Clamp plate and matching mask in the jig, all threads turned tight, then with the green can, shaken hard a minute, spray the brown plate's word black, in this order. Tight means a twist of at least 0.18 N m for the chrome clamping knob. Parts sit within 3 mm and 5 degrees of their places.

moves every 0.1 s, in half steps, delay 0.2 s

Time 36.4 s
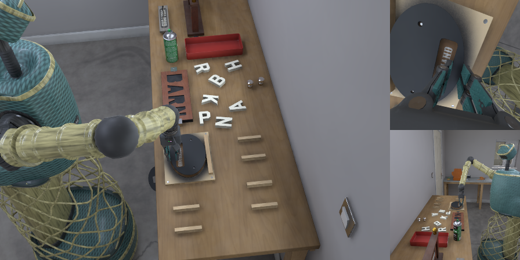C550 R458858519500600500400500490022e435722432

R499496502
R499494502
R500492500
R500490500
R500490500
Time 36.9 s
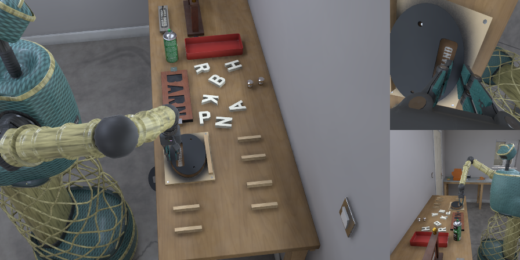C550 R458857519500600499400500490022e434722432

R500494500
hold
R502498501
hold
hold
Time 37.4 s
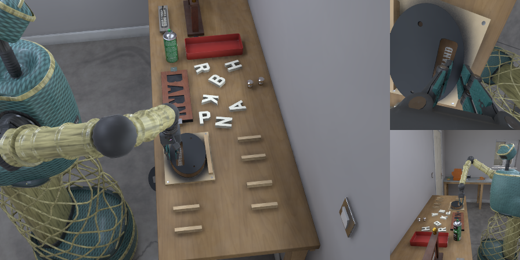C550 R458856519500600499400500490022e434721432

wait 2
R497502500
R497504500499500502500
R499504502
R500504500499502502500
R500506500
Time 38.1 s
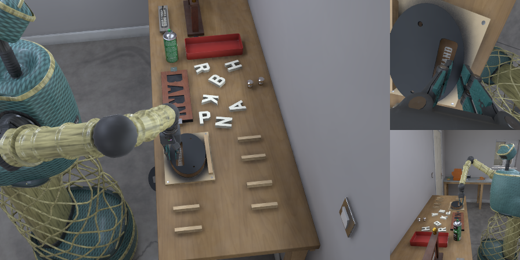C550 R458857519500600499400499490022e434721432

R499508502
R499508502
R499508502
R500510500
R500512500
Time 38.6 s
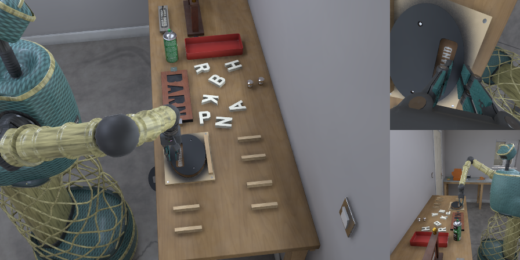C550 R458859519499600499400499491022e435722433

R500508500e505510496
R500506500e504510495
R500498500e499496504
hold
hold
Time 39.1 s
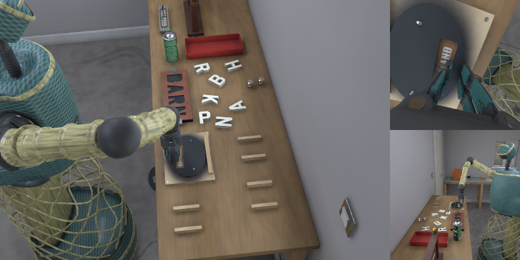C550 R458860519499600499400499491022e436723433

hold
hold
hold
R500500500500500500513
hold
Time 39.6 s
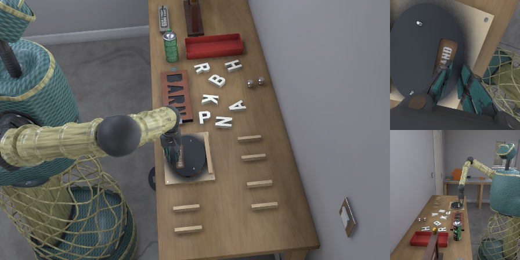C550 R458860519499600499400499491022e436723434

hold
hold
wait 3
R499494502
R500486500
R501474498
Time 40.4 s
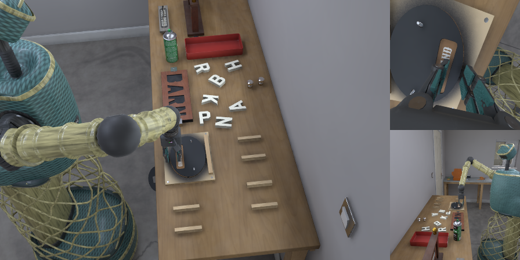C550 R458860519499600499400499491035e436723434

R505464496
R515458491e480484477
R526456482501500496500e478486470
R545460469501500493500e476486466
R560468458500500490500e477488467
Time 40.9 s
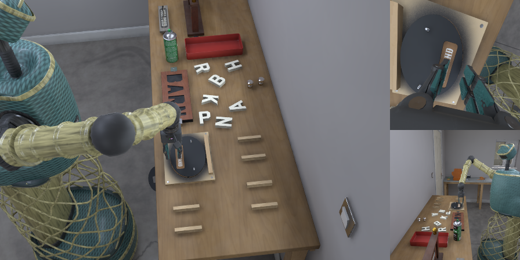C550 R460852518499600499400499491035e431718429

R571476451498500486500e479492466
R576478448499500482500e477490467
R577480446500500480500e478490470
R576480448500500480500e480492474
R575484449499500479500e483494477
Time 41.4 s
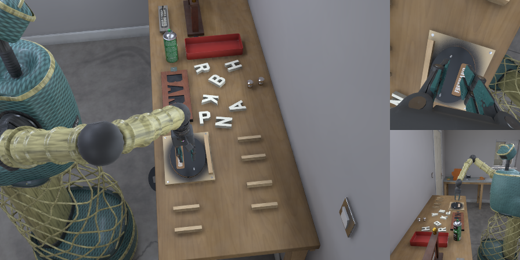C550 R478844505512599499401512491035e425716420

R575486449499500479500e484496478
R573488448500500477500e486498479
R576488448500500477500e488500480
R577488446499500479500e492506481
R577490446499500479500e495510481
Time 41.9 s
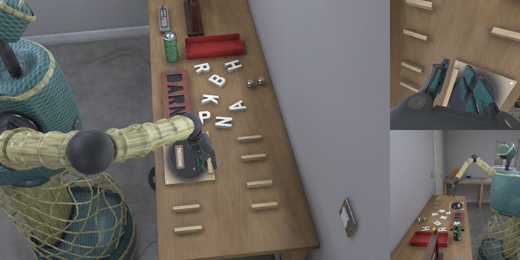C550 R498840491531595499405530491035e421715413

R574496446499500482500e498514480
R571498451499500484500e501516486
R560502458500500487500e504518488
R547506468500500490500
R530508480
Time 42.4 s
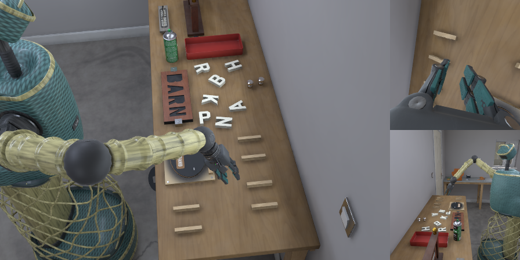C550 R518838476545589498411545491035e421719409

R516506489500500497500
R508502496500500497500
hold
hold
hold
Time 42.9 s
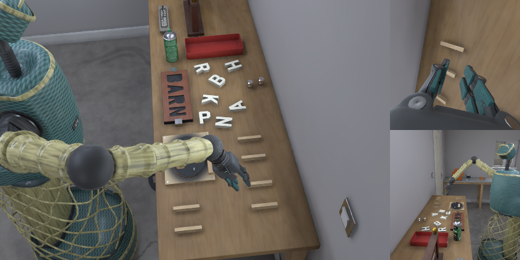C550 R524839472549587498413549491035e421721408

R499500502
hold
R498498503
hold
R499500502
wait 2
B500500501
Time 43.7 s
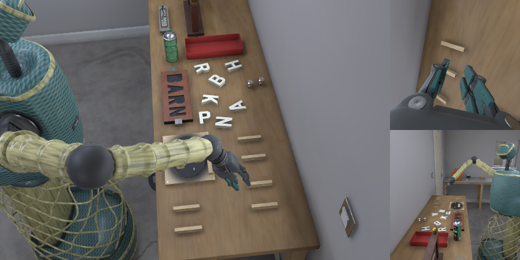C550 R524839472549587498413549491035e421721408

B500500507
B500500518
B500500531
R502500507 B500500543
B500500554
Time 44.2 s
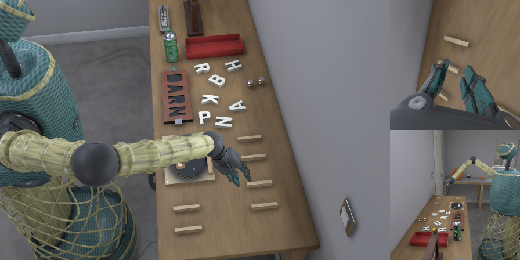C550 R527839482549587501414549486035e428721413

B500500562
R500500503 B500500568
B500500573
B500500577
R498498503 B500500578
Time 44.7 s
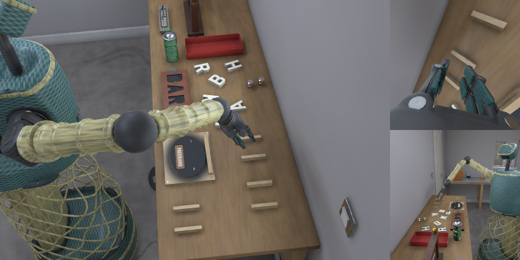C550 R532839534547587512419549466035e453721443

B500500576
B500500572
B500500566
R501500498 B500500559
B500500550
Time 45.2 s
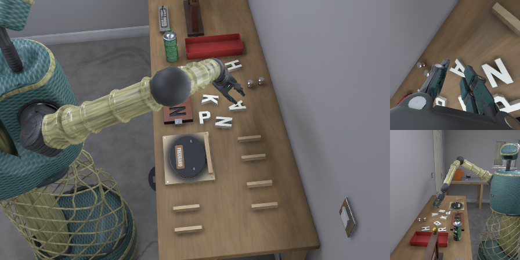C550 R523839593542587525432548445035e471721484

R500498497 B500500539
B500500526
R501498496 B500500514
R502500494
hold
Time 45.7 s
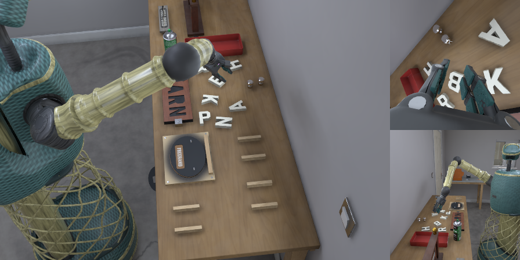C550 R514839618539587530439549437035e476721504

hold
hold
hold
R504498501499498502515
R510496500499494502500
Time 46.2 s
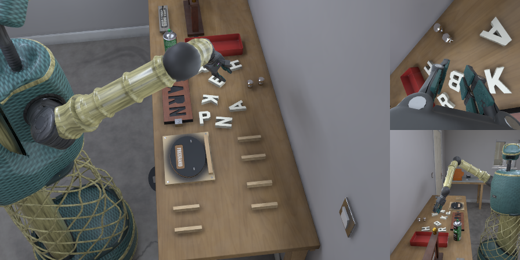C550 R514839618539587530439549437035e476721503

R519496502496486505500
R529496502494478508500
R536498503491470508500
R542502502488464509500e528556476
R540502503487460510500e530566480
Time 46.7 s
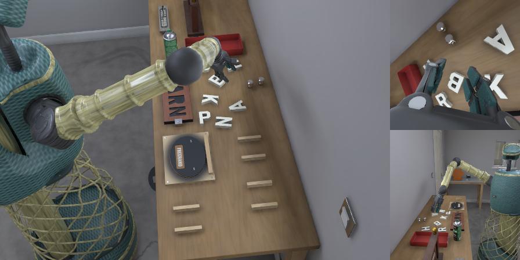C550 R520839618529591531448542426050e479726500

R538504504485456509500e526562492
R535504504484456508500e522556507
R535504504484456508500
R536504503482456507500
R537506501482456504500
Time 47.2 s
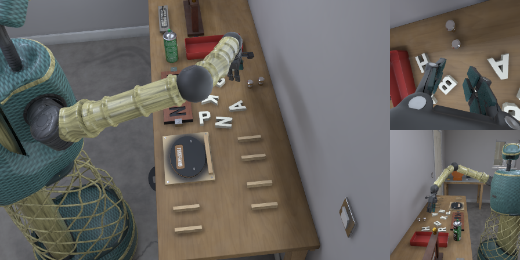C550 R530839619509596525479526406050e486742499

R536506503482456501500
R536506503482456501500e504536546
R539508502483458499500
R540512503484462498500
R538510504485468496500
